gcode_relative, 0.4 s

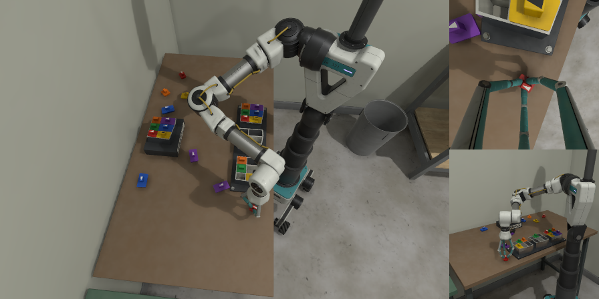R 477 -12 891, 0 0 -100, -19 98 0, 11, tips 0 -10 198, 10 6 199, -11 6 199. Base. Camera 817 73 1946, -41 -29 -86, -58 81 0

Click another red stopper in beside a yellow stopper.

G91 G1 X-10.7 Y-66.2 Z60.5 A1.4 B0.7 C8.1 S0.3
